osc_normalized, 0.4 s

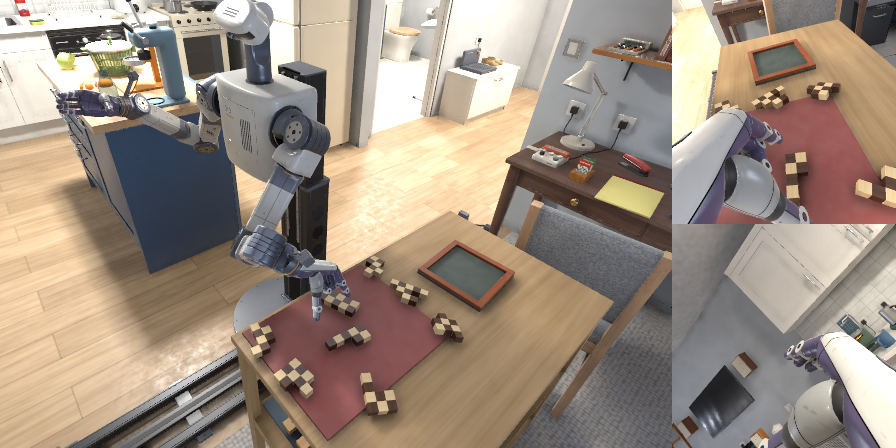R 434 -286 463, 45 88 15, 80 -47 37, 96, tips 15 -12 123, 21 106 124, 4 106 125, -13 107 122, -28 104 102. L 262 530 192, -1 45 -89, 100 4 1, 62, tips 15 7 124, 15 -97 126, 6 -43 74, -10 -40 66, -22 -39 60. Base. Camera 720 955 883, -59 -55 -60, -71 71 5

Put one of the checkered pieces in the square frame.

[0.000, 0.000, 0.000, 0.000, 0.000, 0.000, -1.00, 0.000, 0.000, 0.000, 0.000, 0.000, 0.000, 0.000, 0.000, 0.000, 0.000, 0.000, 0.000, 0.000, 0.000, 0.000, 0.010, 0.253, -0.166, -0.171, -0.025, -0.371, -0.19, 0.000, 0.018, -0.008, 0.000, -0.024, -0.007, 0.000, 0.000, 0.000, 0.000, 0.001, -0.007, 0.000, 0.000, 0.000, 0.000, 0.000, 0.000]
